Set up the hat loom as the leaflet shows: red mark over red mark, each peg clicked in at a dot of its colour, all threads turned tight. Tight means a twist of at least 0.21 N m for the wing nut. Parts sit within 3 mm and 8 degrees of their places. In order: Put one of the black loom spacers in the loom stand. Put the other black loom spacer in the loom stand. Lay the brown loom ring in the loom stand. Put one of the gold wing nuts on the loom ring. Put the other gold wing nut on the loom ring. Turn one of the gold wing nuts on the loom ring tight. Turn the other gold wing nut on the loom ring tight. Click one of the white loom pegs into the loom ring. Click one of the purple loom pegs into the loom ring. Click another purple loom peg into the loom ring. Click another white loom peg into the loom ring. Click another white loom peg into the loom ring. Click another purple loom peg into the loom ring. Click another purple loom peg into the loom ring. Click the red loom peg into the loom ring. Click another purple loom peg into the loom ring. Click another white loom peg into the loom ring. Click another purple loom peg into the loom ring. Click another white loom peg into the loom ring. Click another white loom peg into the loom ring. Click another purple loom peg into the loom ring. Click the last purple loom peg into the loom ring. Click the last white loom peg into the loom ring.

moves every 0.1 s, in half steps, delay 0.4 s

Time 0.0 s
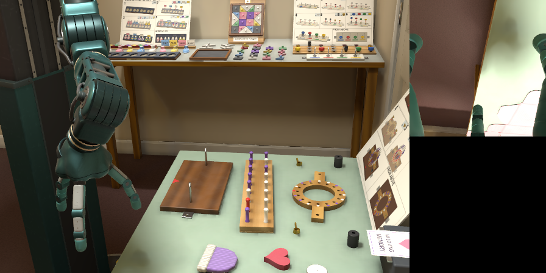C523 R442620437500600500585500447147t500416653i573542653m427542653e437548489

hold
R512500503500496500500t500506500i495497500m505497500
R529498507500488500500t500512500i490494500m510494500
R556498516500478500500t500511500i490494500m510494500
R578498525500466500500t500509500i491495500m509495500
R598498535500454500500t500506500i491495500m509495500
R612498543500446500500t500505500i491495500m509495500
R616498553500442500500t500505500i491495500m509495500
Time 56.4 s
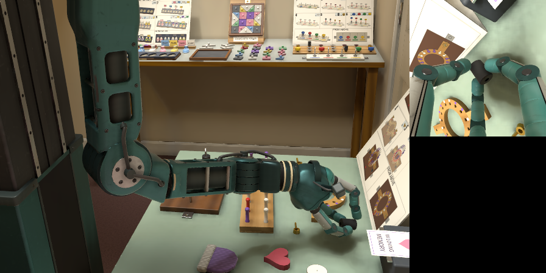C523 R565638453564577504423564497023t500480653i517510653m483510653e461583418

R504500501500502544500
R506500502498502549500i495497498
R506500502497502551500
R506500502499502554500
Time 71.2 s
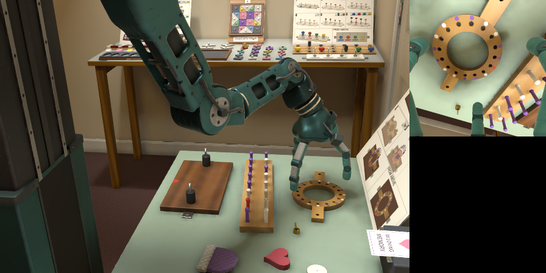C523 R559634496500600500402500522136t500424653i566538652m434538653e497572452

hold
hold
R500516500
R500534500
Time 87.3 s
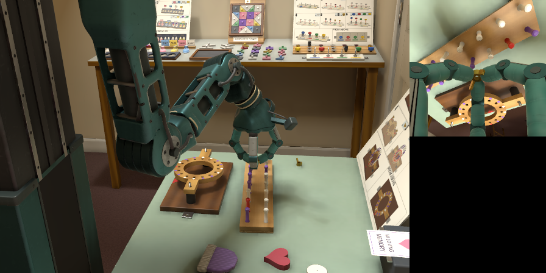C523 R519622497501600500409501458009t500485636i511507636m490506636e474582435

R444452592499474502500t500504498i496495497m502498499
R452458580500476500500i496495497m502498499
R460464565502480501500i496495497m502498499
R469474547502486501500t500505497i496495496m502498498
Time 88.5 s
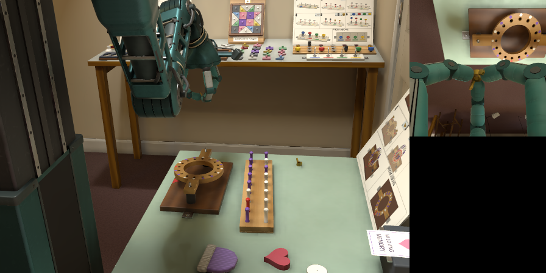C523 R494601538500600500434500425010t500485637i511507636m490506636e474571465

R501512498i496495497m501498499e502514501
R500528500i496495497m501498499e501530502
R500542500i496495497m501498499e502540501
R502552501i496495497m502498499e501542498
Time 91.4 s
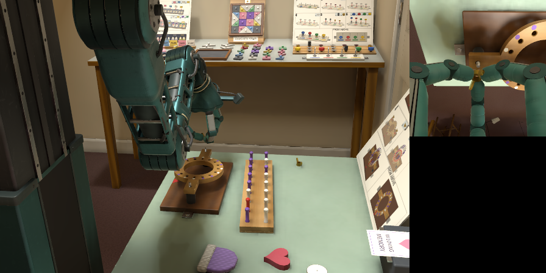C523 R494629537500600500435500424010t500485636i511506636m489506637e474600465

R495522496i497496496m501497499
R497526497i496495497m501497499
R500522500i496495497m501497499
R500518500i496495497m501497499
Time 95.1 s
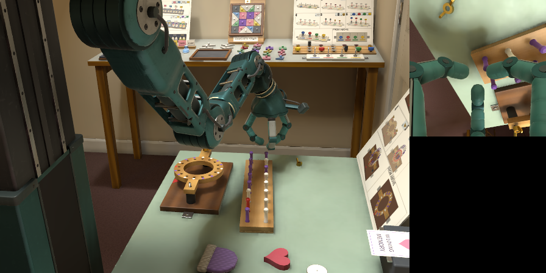C523 R542636538499600499413499451026t500479637i518511637m482511637e496589473

R520514502
R508508500501502498500
hold
hold
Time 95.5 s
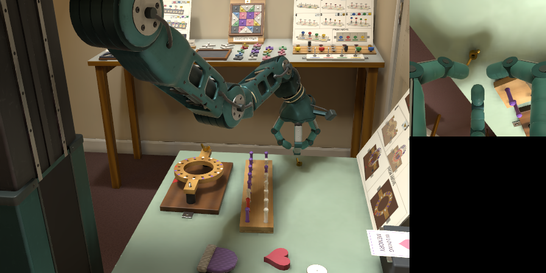C523 R556640539499600500408499460026t500479637i518511637m482511637e504581477

hold
R498516499
R498530499
R498540499500502500500
R498542499
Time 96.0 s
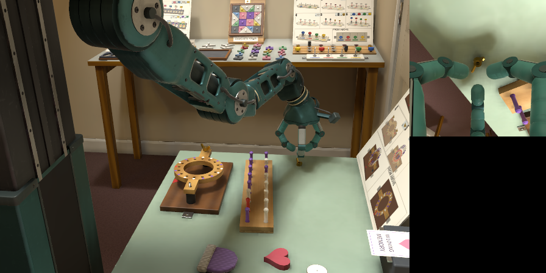C523 R557641539499600500408499461026t500479637i518511637m482511637e505580477

R498532499
R500518500
hold
hold
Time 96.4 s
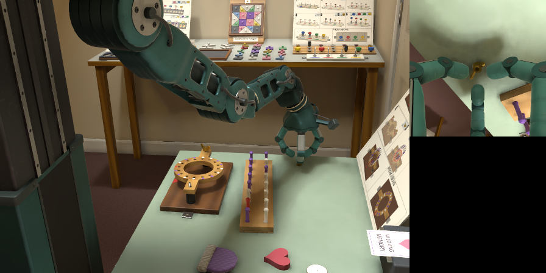C523 R557648539499600500407499462026t500479637i518511637m482511637e505579478

Rt500503500i498499500m502499500
Rt500505500i496497500m504498500
hold
R499504498t500504500i496498500m504498500
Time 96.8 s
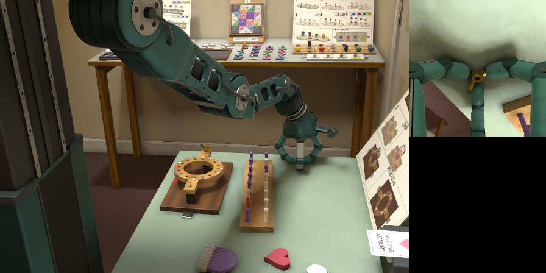C523 R557651539500600500407500462025t500479636i518510636m482510636e505578479

Rt500503500i496498500m504498500
Rt500501500i496498500m504498500
Rt500499500i499500500m501500500
Rt500501499i498499498m502499498
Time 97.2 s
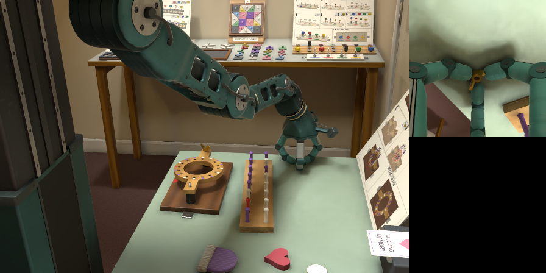C523 R557651539500600500407500462016t500484636i514508636m486508636e505578479

Rt500504497i495497496m504497496
Rt500505497i495497496m505497496
Ri495497497
R498496499m504497498
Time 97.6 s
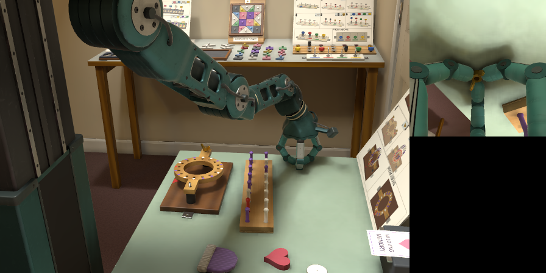C523 R557651539500600500407500462013t500484636i512507636m488507636e505578479

R500490500
R502480501t500505498
R500474500
R500472500
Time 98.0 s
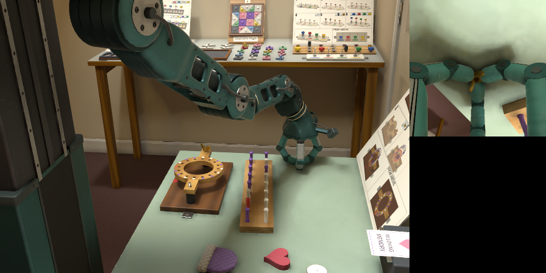C523 R557652539500600500407500462010t500485635i511506635m489506635e505578478

R500472500
R501478498
R501484498
Ri496496497m503497497
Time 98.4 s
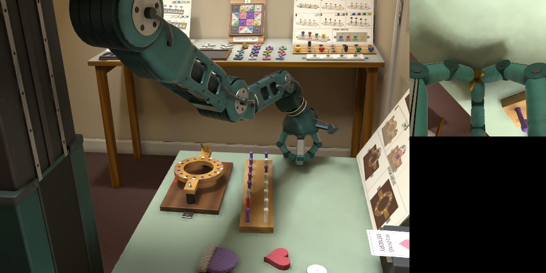C523 R557647539500600500407500462010t500485636i511507635m489506635e504580477

R500498500i496496497m503497497
Ri496496497m503497498
Ri496496497m503497498
Ri496496497m503497498
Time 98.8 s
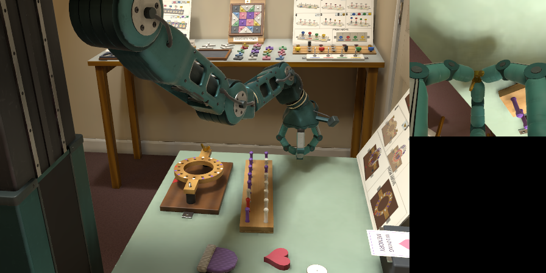C523 R557643538499600500407499462010t500485636i511506635m489506635e504580477

R500492500t500505497i496496498m503496498e500494500
R500480500i497496498m503496498e500482500
R500466500i497496497m503496498e500468500
R500456500i496495497m503496498e498462499
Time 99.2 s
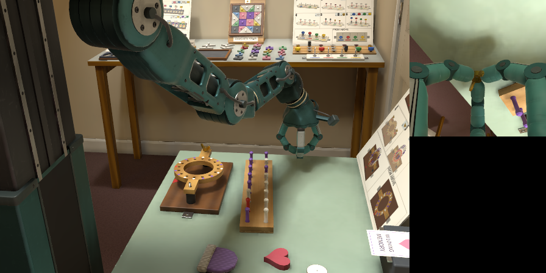C523 R557643539499600500407499462010t500485636i511506635m489506635e504580477

R500450500i497495497m503496497e499462498
R498456499i497495497m503496497e498462499
R499460498i497495497m503496497e500460500
R500460500i497495497m503496498e500458500
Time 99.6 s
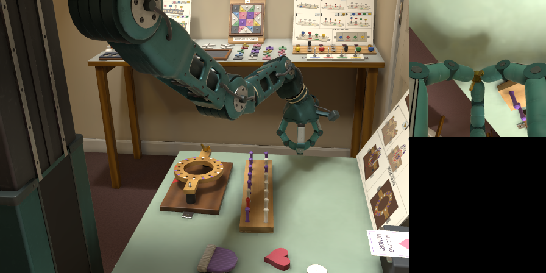C523 R557637539499600500407499462010t500486636i511506635m489506635e504574477

R500460500i497495497m503496498e500460500
R500460500i497495497m503496498e500460500
R500460500i497495497m503496497e500460500
R500462500i497495497m503496497e500460500
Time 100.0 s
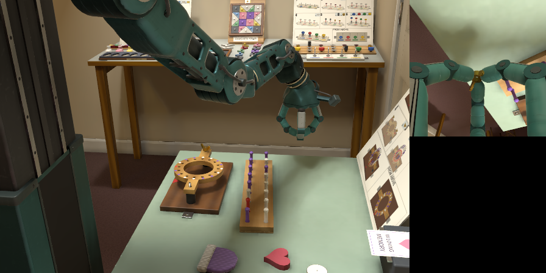C523 R557628538499600500407499462010t500486636i511506636m489506635e504566477

R500462500t500505496i497495497m503496497e500460500
R501462498i497495497m502496498e500460500
R501460498i497495497m502496498e500460500
R500464500t500505497i497495497m502496498e500460500
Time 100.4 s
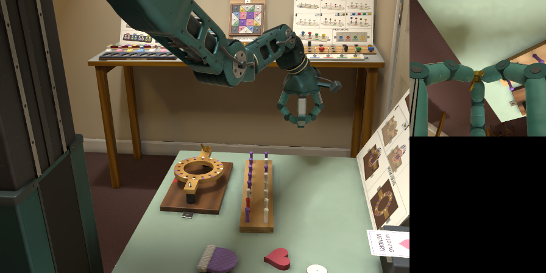C523 R557619539500600500407499462010t500486636i511506636m489506636e504557477

R500474500i497495497m502496498e500460500
R500488500i497495497m502496498e500476500
R500496500i497495497m502496498e500494500
Ri497495497m502496498e498502499
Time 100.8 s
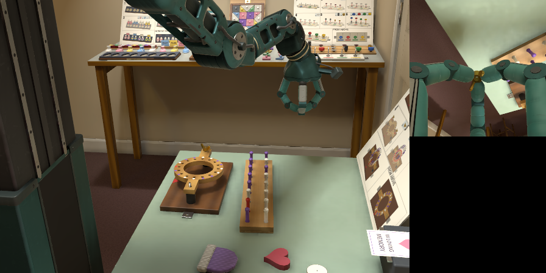C523 R557610539499600500407499462010t500486635i511506636m489506635e504548477

Ri497495497m502496498
Ri497495497m502496498
Ri497495497m502496498
R488502492i497495497m502496498
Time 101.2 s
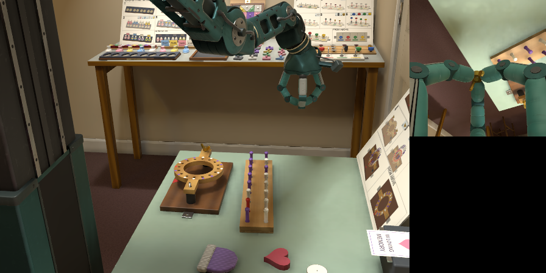C523 R557608539499600500407499462010t500486635i511506636m489506635e504545477

R474504482i497495497m502496498
R457510471i497495497m502496498
R439512459i497495497m502496498
R423516448i497495497m502496498
R413518441i498495497m502496498
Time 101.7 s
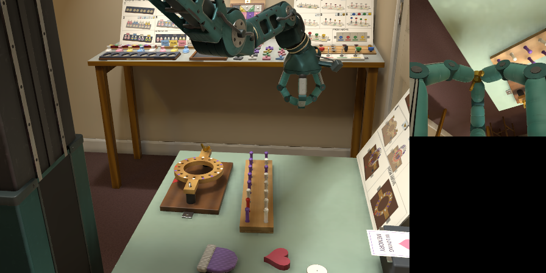C523 R555608537499600500407499462010t500486635i511506636m489506635e502549475

R410520438i498495497m502496498
R410520438i498495497m502496498
R409520440i498495497m502496498
R410520438i498495497m502496498
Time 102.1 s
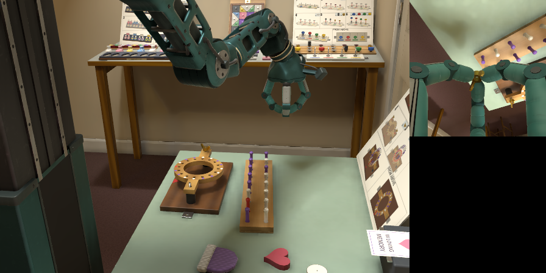C523 R541611528500600500407500462010t500486635i511506636m489506635e490563462

R410520438i498495497m502495498
R408520438i497495498m502495498
R409520440500502500500i497495498m502495498
R411522441i497495498m502495498
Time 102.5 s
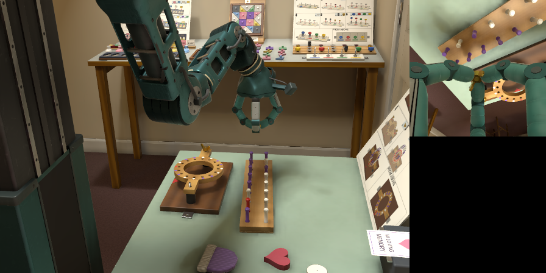C523 R521615515500600500407500462010t500486635i511507635m489506635e478572446

R418522445i498495497m502495498
R427522450i498495497m502495498
R441524460i498495497m502495497
R458526473i498495497m502495497
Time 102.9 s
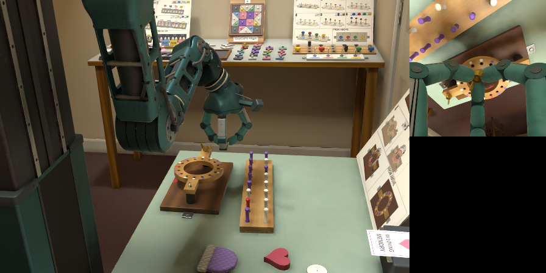C523 R499620500501600501407501463010t500486635i511507636m489506636e469576429

R477526485i498495497m502495497
R491524495i498495497m501495498
R498514499i497495497m501495498
Ri497495498m501495498
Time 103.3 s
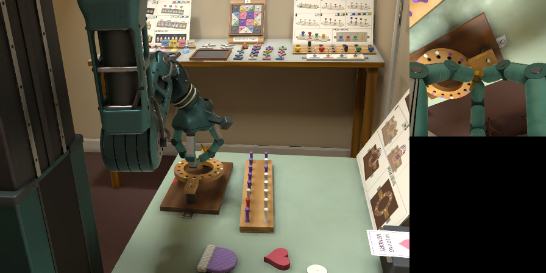C523 R486625491501600501407501463010t500486635i511507635m489506635e467577419

Ri498495498m501495498
R500500500i498495498m501495498
R500502500i497495497m501495498
R499512502i497495497m501495498
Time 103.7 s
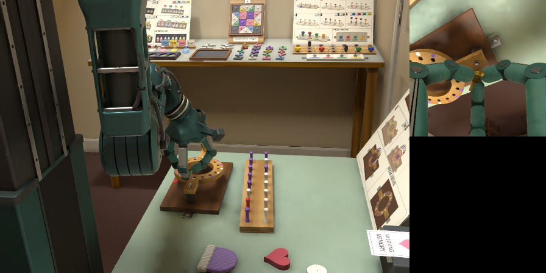C523 R484629490500600500407500463010t500486635i511507635m489506635e467577417

R499522502i497495497m501495498
R499526502i498495497m501495498
R500524500i498495497m501495498
R500520500i498495497m501495498
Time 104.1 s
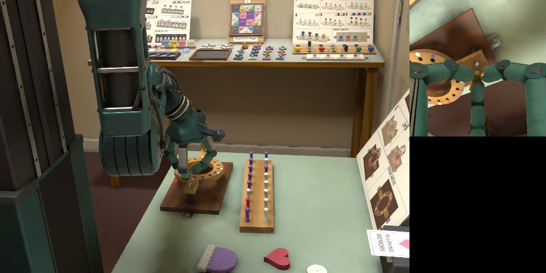C523 R484629490500600500407500463010t500486635i511507635m489506635e467577418

R500516500i498495498m502495498
R500512500i497495498m501495498
R500508500i497495498m501495498
Ri497495497m502495498
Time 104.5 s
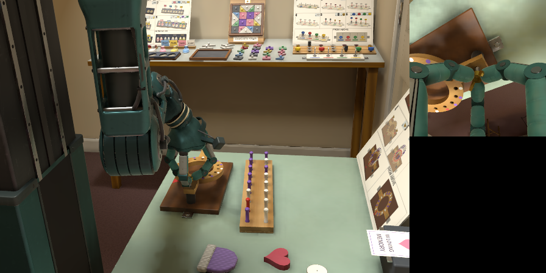C523 R484635490500600500407500463010t500486635i511507635m489506635e467577418

Rt500504498i497495497m501495498
Ri497495497m501495498
Ri497495497m501495498
R500500500i497495497m501495498
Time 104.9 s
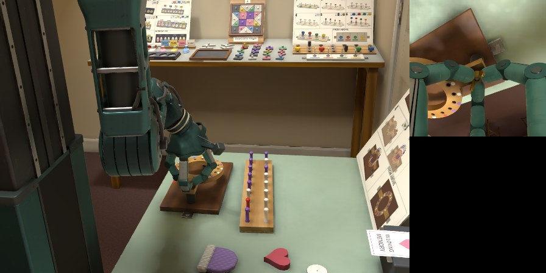C523 R484637490500600500407500463010t500486635i511507635m489506635e467577418

Ri497495497m501495498
Ri497495497m501495498
Rt500505497i497495497m501495498
R500500500i497495497m501495498
Rt500504497i497495497m501495498
Ri497495497m501495498
Ri497495497m501495498
Rt500505497i498495497m501495498
Rt500503499i499497499m501497499
Rt500501500i500499500m500499500
Rt500499500i501500500m499500500
Rt500498500i501501500m498501500
Rt500498500i502501500m498501500
Rt500497500i503501500m497502500
Rt500493500i507504500m493504500
Ri508505501m494504501
Rt500496501i505503501
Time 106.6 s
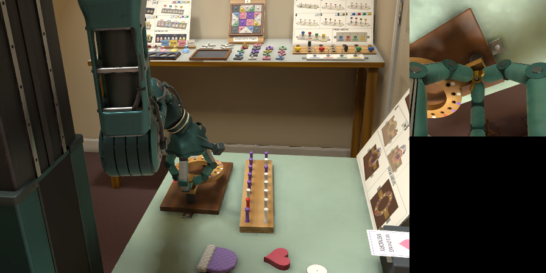C523 R484637490500600500407500463015t500483636i513508635m487508635e467577417

hold
R500490500
R500470500
R498460501500494500500
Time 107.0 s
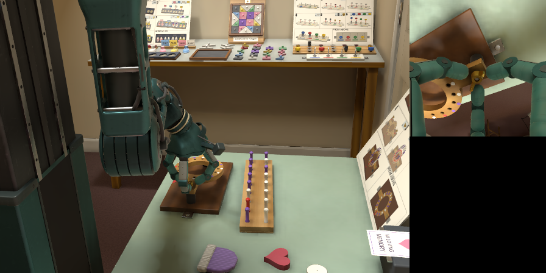C523 R484637490500600500407500463029t500477636i520512636m481511636e467577417

R490468499500484500500
R484478499500478500500
R484482499500476500500
R487484500500480500500
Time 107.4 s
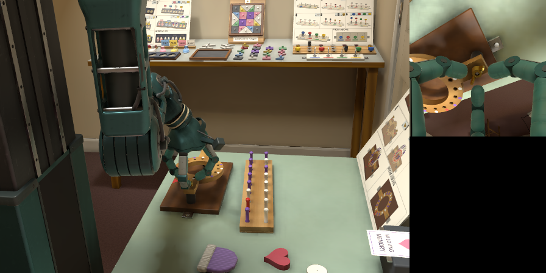C523 R484631490500600501408500461029t500477637i520512636m481511636e467577417

R492490500500488500500
R496496499500492500500
R498498499
hold
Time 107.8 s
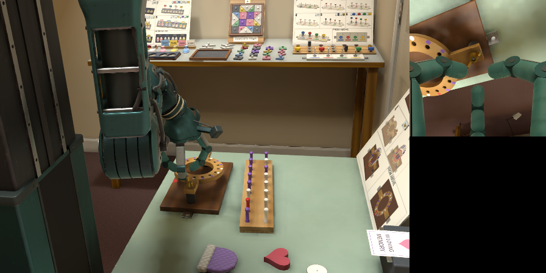C523 R481627490500600501416501446029t500477637i520512636m480511636e468576415

R500500500
hold
Rt500503501i500500502m500500502
Rt500514506i503501511m498501511
Rt500532508i497498519m503498519
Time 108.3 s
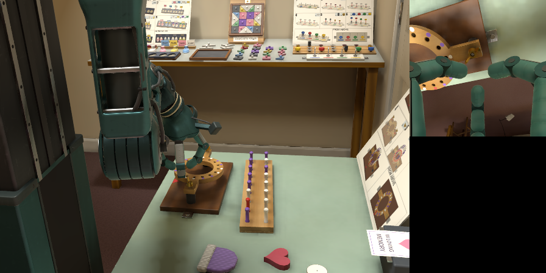C523 R480627490500600501417501444029t500477637i520512636m480511636e468576414

Rt500545502i496498521m503498521
Rt500545491i493496514m506496514
Rt500527491
Rt500512493
Ri497498498m503498498
Rt500494504i493496492m507496492
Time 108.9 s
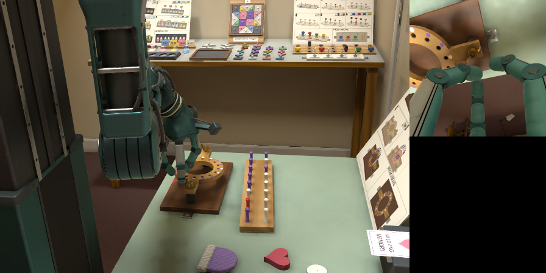C523 R480627490500600500417501444029t500522643i521512661m480512661e468576414

Rt500478514i496498477m504498477
Rt500470516i501500461m499501461
Rt500478510i508505461m492505461
Rt500482508
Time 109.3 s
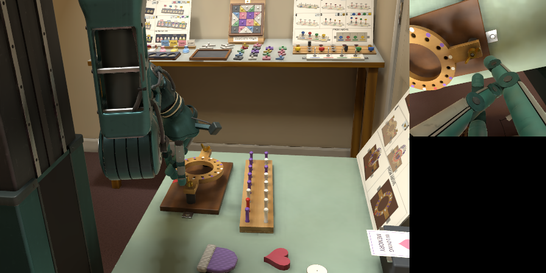C523 R480627490500600500417501444028t500534636i515508661m486508661e468576414

Rt500486508i501501487m499501487
Rt500492503i502501496m498501496
Ri501501498m499501498
R500508500
